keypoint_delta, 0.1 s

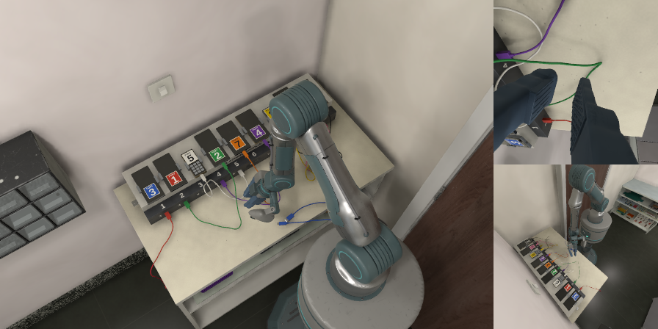R -36 1465 647, -44 90 1, 10 6 -99, 21. Base. Camera 2403, -3 88 48, 100 3 0

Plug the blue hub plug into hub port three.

R567509517473488474475480474 B500500500
